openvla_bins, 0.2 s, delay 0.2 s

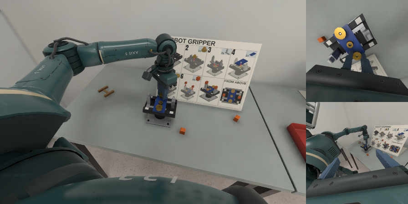R 390 112 63, -72 -33 60, 68 -48 55, 110. L 41 -33 577, 0 71 70, -51 -60 61, 24. Base. Head 33 45. Camera 487, 0 -71 -70

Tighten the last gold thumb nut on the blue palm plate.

128 128 128 128 128 128 255 128 128 128 128 103 103 91 128 128 128 128 128
